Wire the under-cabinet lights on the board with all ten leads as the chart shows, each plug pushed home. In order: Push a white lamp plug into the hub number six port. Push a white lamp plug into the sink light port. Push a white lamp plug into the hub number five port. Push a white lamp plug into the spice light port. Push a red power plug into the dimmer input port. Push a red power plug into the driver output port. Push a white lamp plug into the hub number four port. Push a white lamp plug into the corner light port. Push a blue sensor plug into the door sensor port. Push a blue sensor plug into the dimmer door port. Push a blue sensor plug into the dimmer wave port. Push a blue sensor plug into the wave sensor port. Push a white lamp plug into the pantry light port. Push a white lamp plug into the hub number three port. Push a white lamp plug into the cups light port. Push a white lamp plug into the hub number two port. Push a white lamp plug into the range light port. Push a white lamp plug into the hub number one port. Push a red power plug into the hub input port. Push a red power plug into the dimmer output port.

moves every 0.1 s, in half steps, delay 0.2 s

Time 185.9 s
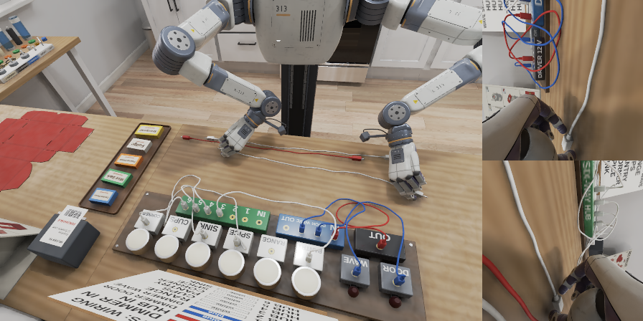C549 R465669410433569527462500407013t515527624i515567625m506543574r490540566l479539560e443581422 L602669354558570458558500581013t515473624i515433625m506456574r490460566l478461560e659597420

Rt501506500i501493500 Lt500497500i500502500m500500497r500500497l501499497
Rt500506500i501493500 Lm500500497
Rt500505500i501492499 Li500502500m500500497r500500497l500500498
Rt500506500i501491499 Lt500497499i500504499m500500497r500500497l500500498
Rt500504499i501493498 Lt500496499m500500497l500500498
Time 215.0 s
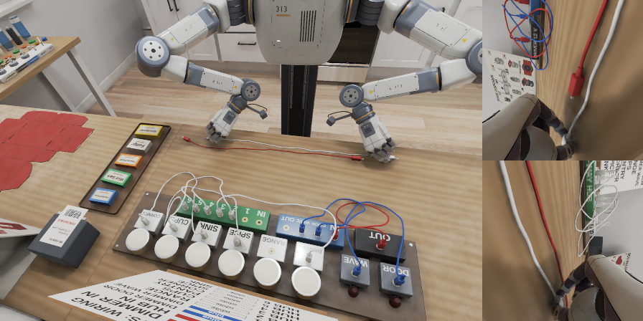C549 R452668426430569518475500403000t513536624i517558625m506544571r490540563l479539556e420592440 L596669388570569483524500597001t515464625i516440625m506455563r490458556l478458551e643602404

Rm500500497r500500497l500500498
Rm500500497r500501497l500500498
Rt503515495i503484494m500500497l500501498
Rt503516495i503482493m500500497r500501498l500501498
Rm500500497r500501498
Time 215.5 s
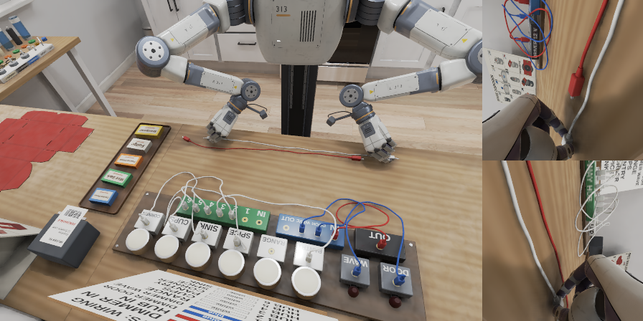C549 R452669427430570518475500403000t512535624i516557625m506544567r490541559l479539553e420592440 L596669388570569483524500597001t515464625i516440625m506455563r490458556l478458551e643602404

Rm500501498l500501499
R500500502t502517494m500501498r500501499l500501499 L498496500
R502484502500500498500 L494474499500500504500
R506462497500500496500 L487446495503500508500
R509434487497500492500t502511496i502488495r499501499l500501500e485454511 L476420480503500514500e516452503
R512422479497502488500t502507498i501492497 L465406465506500520500
